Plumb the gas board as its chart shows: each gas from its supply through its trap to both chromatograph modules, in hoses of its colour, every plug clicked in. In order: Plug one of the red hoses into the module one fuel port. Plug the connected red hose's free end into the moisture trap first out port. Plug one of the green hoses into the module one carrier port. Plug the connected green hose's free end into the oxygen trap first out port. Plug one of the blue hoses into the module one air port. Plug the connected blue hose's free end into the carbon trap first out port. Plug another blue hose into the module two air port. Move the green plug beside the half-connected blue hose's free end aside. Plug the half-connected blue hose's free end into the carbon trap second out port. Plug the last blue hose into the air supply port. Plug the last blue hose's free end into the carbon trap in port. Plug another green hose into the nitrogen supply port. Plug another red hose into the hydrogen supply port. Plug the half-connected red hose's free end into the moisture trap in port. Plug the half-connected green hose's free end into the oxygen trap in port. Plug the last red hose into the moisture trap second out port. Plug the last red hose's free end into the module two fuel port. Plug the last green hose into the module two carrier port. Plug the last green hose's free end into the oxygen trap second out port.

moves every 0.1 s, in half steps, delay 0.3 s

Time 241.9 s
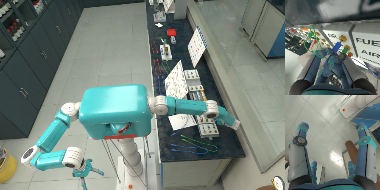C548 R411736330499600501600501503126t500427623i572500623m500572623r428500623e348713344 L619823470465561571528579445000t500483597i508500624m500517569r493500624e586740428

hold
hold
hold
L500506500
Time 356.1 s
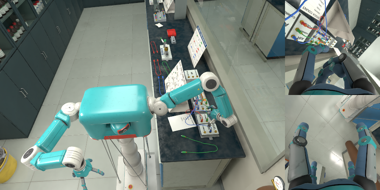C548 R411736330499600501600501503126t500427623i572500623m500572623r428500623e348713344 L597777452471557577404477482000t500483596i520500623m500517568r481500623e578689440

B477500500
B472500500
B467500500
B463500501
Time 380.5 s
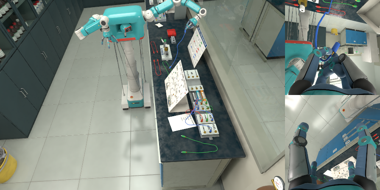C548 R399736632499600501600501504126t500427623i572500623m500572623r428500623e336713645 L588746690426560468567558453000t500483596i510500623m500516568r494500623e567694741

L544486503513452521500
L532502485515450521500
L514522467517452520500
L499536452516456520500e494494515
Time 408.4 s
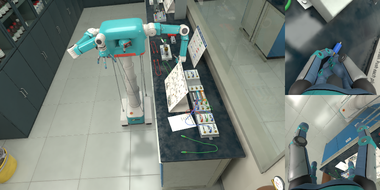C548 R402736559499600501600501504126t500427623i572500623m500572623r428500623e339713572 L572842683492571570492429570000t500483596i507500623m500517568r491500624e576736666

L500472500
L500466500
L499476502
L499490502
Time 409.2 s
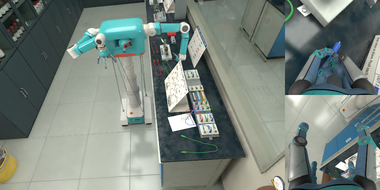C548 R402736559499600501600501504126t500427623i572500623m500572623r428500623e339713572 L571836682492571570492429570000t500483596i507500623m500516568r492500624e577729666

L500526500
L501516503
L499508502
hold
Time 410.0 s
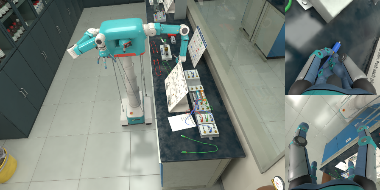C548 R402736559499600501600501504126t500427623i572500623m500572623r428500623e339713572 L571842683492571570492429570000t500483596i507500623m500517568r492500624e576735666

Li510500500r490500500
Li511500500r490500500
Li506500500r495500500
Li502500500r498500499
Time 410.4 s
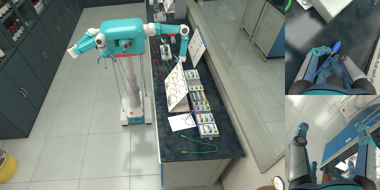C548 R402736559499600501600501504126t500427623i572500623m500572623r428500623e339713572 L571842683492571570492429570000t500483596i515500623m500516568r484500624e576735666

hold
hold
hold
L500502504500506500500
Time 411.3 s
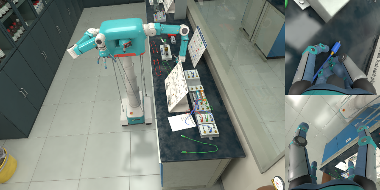C548 R402736559499600501600501504126t500427623i572500623m500572623r428500623e339713572 L572843683495571570495430571000t500483596i520500623m500517568r480500623e576735666

Lr499500502
L499498502
L499498502500502500500r498500502
L499498502r498500501
Lr497500500
Li500500499r497500499
Lr497500498
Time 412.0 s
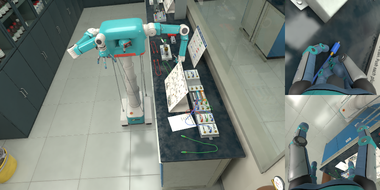C548 R402736559499600501600501504126t500427623i572500623m500572623r428500623e339713572 L571842683496571570496430571000t500482596i520500624m500517568r480500624e576735666

Li491500500r505500499
Li490500501r510500501
Li490500500r510500501
Li490500499r510500500
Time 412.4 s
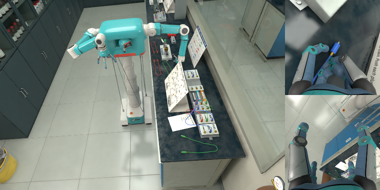C548 R402736559499600501600501504126t500427623i572500623m500572623r428500623e339713572 L572843684496571570496430571000t500483596i520500623m500517568r478500623e576735666

Li490500499r509500499
Li493500499r511500498
Li497500499r511500498
Li497500497r513500496
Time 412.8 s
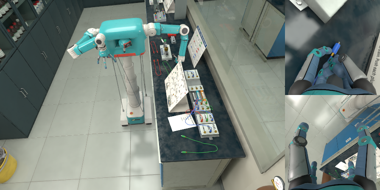C548 R402736559499600501600501504126t500427623i572500623m500572623r428500623e339713572 L572843684496571570496430571000t500482596i508500624m500517568r489500624e576735666

Li498500497r515500493
Li497500496r513500492
Li494500495r506500495
Li489500493r499500498
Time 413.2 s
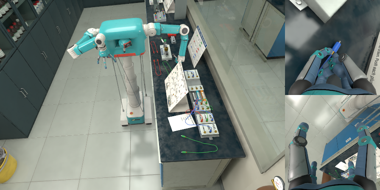C548 R402736559499600501600501504126t500427623i572500623m500572623r428500623e339713572 L572842683496571570496430571000t500483596i510500625m500517568r495500625e576735666

Li484500492r494500499
hold
Li505500500r495500500
Li512500501r496500500
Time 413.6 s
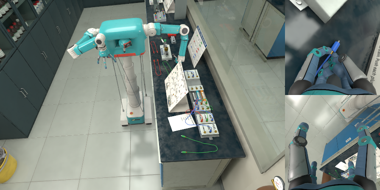C548 R402736559499600501600501504126t500427623i572500623m500572623r428500623e339713572 L571843683496571570496430571000t500483596i510500623m500517568r493500623e576735666

Li511500501
Li509500502r499500500
Li502500502r501500500
Li499500501
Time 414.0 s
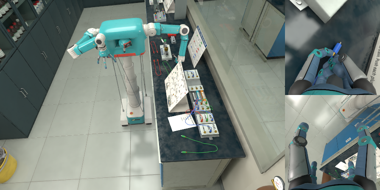C548 R402736559499600501600501504126t500427623i572500623m500572623r428500623e339713572 L571843684496571570496430571000t500482596i511500621m500517568r486500623e576735666

hold
hold
hold
hold
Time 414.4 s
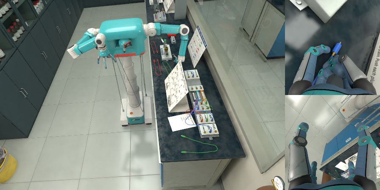C548 R402736559499600501600501504126t500427623i572500623m500572623r428500623e339713572 L571843684496571570496430571000t500483596i515500623m500516568r486500624e576735666

L497498501
L497498503
hold
hold
hold
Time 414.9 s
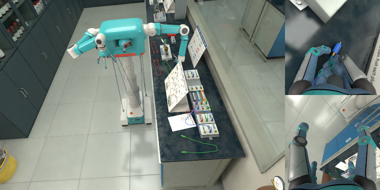C548 R402736559499600501600501504126t500427623i572500623m500572623r428500623e339713572 L571843684496571570496430571000t500482596i514500623m500517568r487500624e576735666

Li493500501r507500500
hold
Li494500500r508500499
Lr509500498
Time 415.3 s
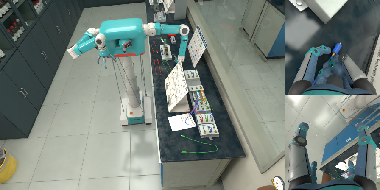C548 R402736559499600501600501504126t500427623i572500623m500572623r428500623e339713572 L571843684496571570496430571000t500483596i514500623m500517568r487500624e576735666

Li495500498r510500496
Li492500497r510500495
Li490500495r509500494
Li487500493r507500494
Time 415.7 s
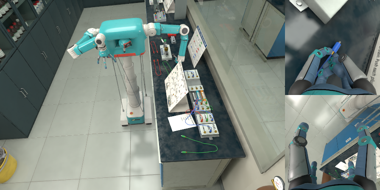C548 R402736559499600501600501504126t500427623i572500623m500572623r428500623e339713572 L571842684496571570496430571000t500483596i510500624m500517568r493500624e576735666

Li485500492r505500495
Li484500491r505500495
Li484500490
hold
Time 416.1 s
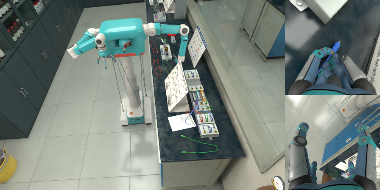C548 R402736559499600501600501504126t500427623i572500623m500572623r428500623e339713572 L571843684496571570496430571000t500482596i508500624m500517568r493500624e576735666

hold
Li505500500r498500500
Li510500500r497500500
Lr496500500
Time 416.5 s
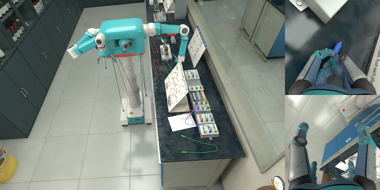C548 R402736559499600501600501504126t500427623i572500623m500572623r428500623e339713572 L571843684496571570496430571000t500483596i505500622m500517568r489500623e576735666

Li510500501r497500500
Li503500501r499500500
Li500500501r501500500
hold
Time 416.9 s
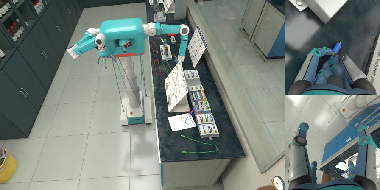C548 R402736559499600501600501504126t500427623i572500623m500572623r428500623e339713572 L571843684496571570496430571000t500482596i513500622m500517568r486500623e576735666

Li498500500
hold
hold
hold
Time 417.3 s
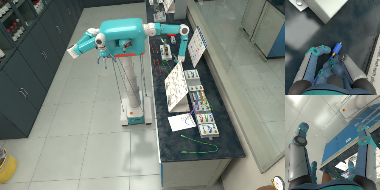C548 R402736559499600501600501504126t500427623i572500623m500572623r428500623e339713572 L571843684496571570496430571000t500483596i514500623m500517568r486500623e576735666

L501498503
L503498503
hold
hold
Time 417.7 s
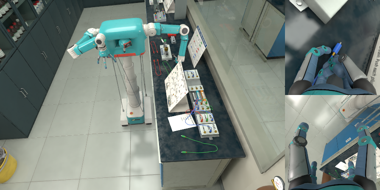C548 R402736559499600501600501504126t500427623i572500623m500572623r428500623e339713572 L571843684496571570496430571000t500483596i513500623m500517568r487500623e576735666

hold
Li493500500r507500500
hold
hold
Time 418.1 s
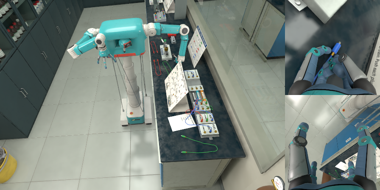C548 R402736559499600501600501504126t500427623i572500623m500572623r428500623e339713572 L571843684496571570496430571000t500482596i513500623m500517568r487500623e576735667

Lr506500499
Li496500499r508500498
Li494500498r509500496
Li492500496r509500495
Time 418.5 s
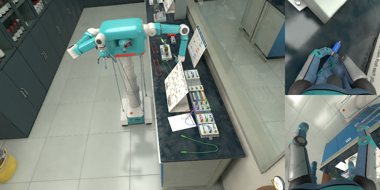C548 R402736559499600501600501504126t500427623i572500623m500572623r428500623e339713572 L572842684496571570496430571000t500483596i509500624m500517568r491500624e576735667

Li489500495r509500494
Li488500493r507500494
Li486500492r506500495
Li486500491r507500495
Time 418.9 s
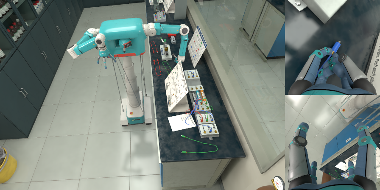C548 R402736559499600501600501504126t500427623i572500623m500572623r428500623e339713572 L571842684496571570496430571000t500482596i509500624m500517568r493500624e576735667

hold
hold
L499490502
L499480502
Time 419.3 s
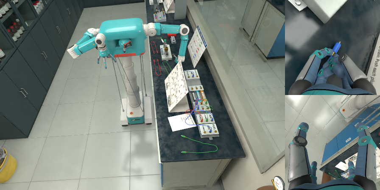C548 R402736559499600501600501504126t500427623i572500623m500572623r428500623e339713572 L571843684496571570496430571000t500483596i506500623m500517568r490500624e576735667

L500470500
L500466500
L502476501
hold
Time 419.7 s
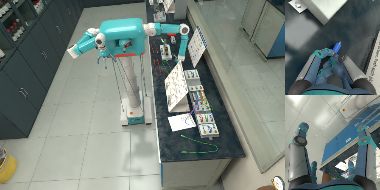C548 R402736559499600501600501504126t500427623i572500623m500572623r428500623e339713572 L571840684496571570496430571000t500483596i506500623m500517568r490500624e577732666

L499498502
hold
hold
hold
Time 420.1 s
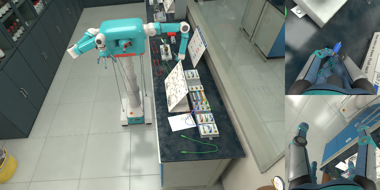C548 R402736559499600501600501504126t500427623i572500623m500572623r428500623e339713572 L572836684496571570496430571000t500483596i506500623m500517568r490500624e577729666

L499482502
L499468502501500498500
L500470500496500490500
L500480500490500483500
L504486500485504479500
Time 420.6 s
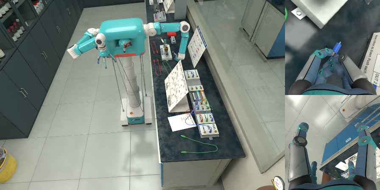C548 R402736559499600501600501504126t500427623i572500623m500572623r428500623e339713572 L571832684498571570495430571000t500483596i506500623m500517568r490500624e577725665

L508488497483506473500
L510488491481508468500
L516486483478510465500
L523486477479514463500
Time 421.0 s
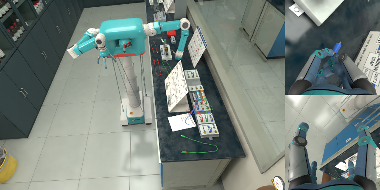C548 R402736559499600501600501504126t500427623i572500623m500572623r428500623e339713572 L573830683511577563487439578000t500482596i506500623m500517568r490500624e577719665

L529486471477518462500
L536486465477522462500
L542484457479526463500
L540480447481530468500
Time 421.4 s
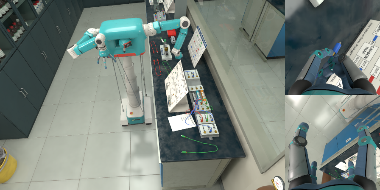C548 R402736559499600501600501504126t500427623i572500623m500572623r428500623e339713572 L579827677542579544482460590000t500483596i506500623m500516568r490500624e577716665

L538476440483532473500
L532472433484534480500
L527466427486536487500
L518462421489536495500
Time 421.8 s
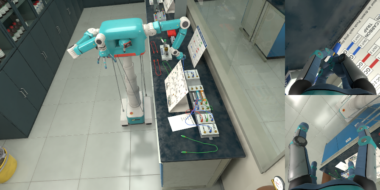C548 R402736559499600501600501504126t500427623i572500623m500572623r428500623e339713572 L587823666564573524494474596000t500482596i506500623m500517568r490500624e577717666

L511460418491536505500
L507458416491532511500
L504458419490528518500
L501462425491526520500
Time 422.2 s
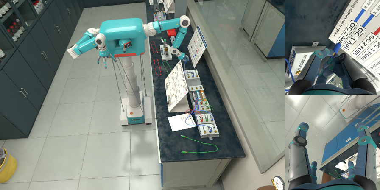C548 R402736559499600501600501504126t500427623i572500623m500572623r428500623e339713572 L592816648570571499519483597000t500482596i506500623m500517568r490500624e576710662

L502466429493524523500
L502472434492522525500
L502474434490522528500
L502476434490520528500
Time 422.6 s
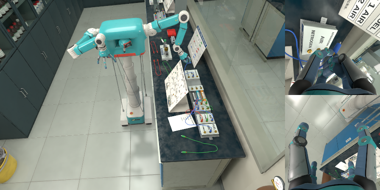C548 R402736559499600501600501504126t500427623i572500623m500572623r428500623e339713572 L592808630557580481540493591000t500483596i506500623m500516568r490500624e572695657

L502480438490516528500
L503484441489514530500
L505486437488516529500
L505488432487516531500
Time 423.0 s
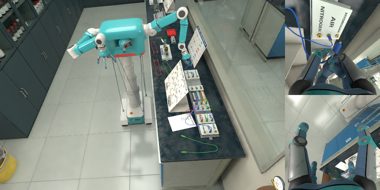C548 R402736559499600501600501504126t500427623i572500623m500572623r428500623e339713572 L591804615535588469553509584000t500482596i506500622m500517568r490500624e568688655

L505490431488514534500
L506492429485512535500
L504496428485512535500
L504498434486510533500
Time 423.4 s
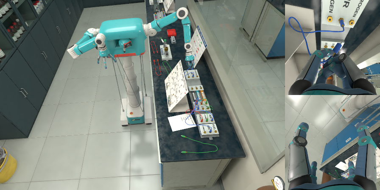C548 R402736559499600501600501504126t500427623i572500623m500572623r428500623e339713572 L592801600509590458558529576000t500483596i506500622m500517568r490500624e569690654

L508500445488506529500
L508504445487506527500
L506512440486506529500
L502522438485504531500
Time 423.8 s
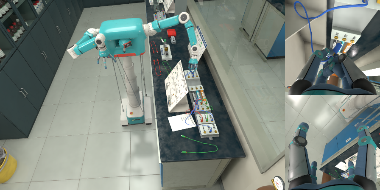C548 R402736559499600501600501504126t500427623i572500623m500572623r428500623e339713572 L593801584482584449552552568000t500483596i506500622m500516568r490500624e575707659

L503530442487504527500
L502538453490502518500
L501544461494502508500
L500544474
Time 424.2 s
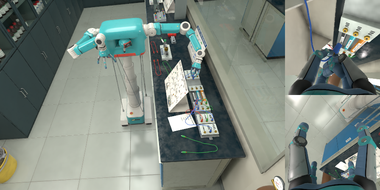C548 R402736559499600501600501504126t500427623i572500623m500572623r428500623e339713572 L594807571463573442541569560000t500482596i506500622m500517568r490500624e577734657

L500542485
L501536492
L500528496
L500514500
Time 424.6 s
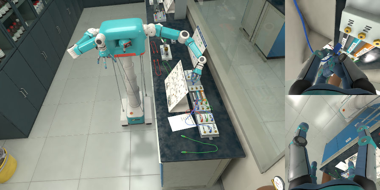C548 R402736559499600501600501504126t500427623i572500623m500572623r428500623e339713572 L594816566461571441539570559000t500483596i506500622m500517568r490500624e574747648

hold
L501498503
hold
hold
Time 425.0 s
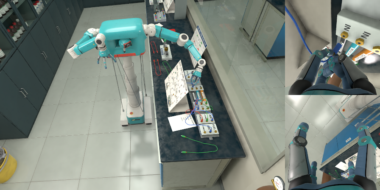C548 R402736559499600501600501504126t500427623i572500623m500572623r428500623e339713572 L594821566462571441539570559000t500482596i506500622m500517568r490500624e572750646

L500502504495500507500
L499508508493500512500
L500514506494500508500
L501514503496500505500
hold
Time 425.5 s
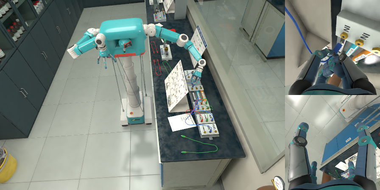C548 R402736559499600501600501504126t500427623i572500623m500572623r428500623e339713572 L594822566458568439536574557000t500482596i506500622m500517568r490500624e571753645

L499500502
hold
hold
hold
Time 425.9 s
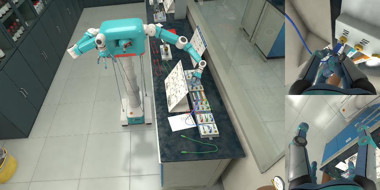C548 R402736559499600501600501504126t500427623i572500623m500572623r428500623e339713572 L594824567457566438534575556000t500483596i506500622m500516568r490500624e570755643

L498500499
hold
L499502502
L499504502
L499506502
L500504500
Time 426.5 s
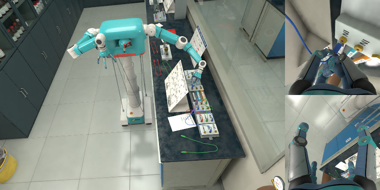C548 R402736559499600501600501504126t500427623i572500623m500572623r428500623e339713572 L594825567457566438534575556000t500482596i506500622m500517568r490500624e570756643

hold
L499502502
hold
hold
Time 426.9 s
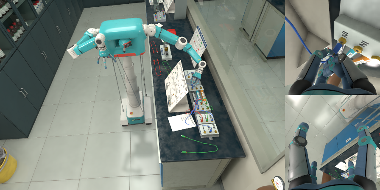C548 R402736559499600501600501504126t500427623i572500623m500572623r428500623e339713572 L594826566457565438534576556000t500483596i505500622m500516568r490500624e569757642

hold
L500504504
L500508504
L500512504
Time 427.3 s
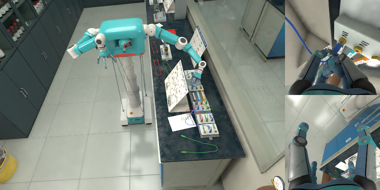C548 R402736559499600501600501504126t500427623i572500623m500572623r428500623e339713572 L594826566457565438534576556000t500482596i505500622m500517568r490500624e569757642

L500514504i503500502r506500499
L500516506i504500503r510500498
L500518506i505500503r512500497
L499520508r512500496
